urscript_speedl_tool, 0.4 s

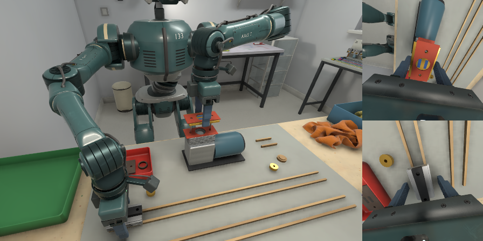R -141 445 226, 2 100 0, 21 0 -98, 74. L 64 285 443, 1 100 0, 23 0 -97, 57. Base. Camera 1279, 0 56 83, 100 0 0

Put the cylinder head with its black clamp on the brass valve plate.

speedl(in_tool([0.000, 0.000, -0.001, 0.00, 0.00, 0.00]), a=5) # right
rq_move(175) # right
speedl(in_tool([0.000, 0.000, 0.000, 0.00, 0.00, 0.00]), a=5) # left
rq_move(149) # left
set_base([0.000, 0.000, 0.000])
